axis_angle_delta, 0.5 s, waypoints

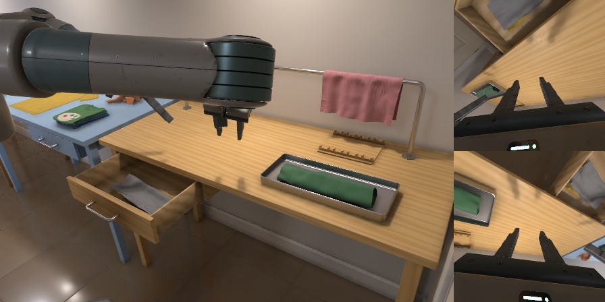R 625 -319 958, 44 34 -83, -36 92 18, 55. L 622 -43 961, 35 -45 -83, 51 83 -23, 55. Base. Camera -131 -908 1419, 68 55 -48, 59 -80 -8

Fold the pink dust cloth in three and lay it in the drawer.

right position: 13.1 -14.7 -0.8; rotation: 0.17 -0.94 0.31 30.6
left position: 13.2 -16.5 0.5; rotation: -0.30 -0.84 -0.45 34.0
base: 0.0 0.0 0.0
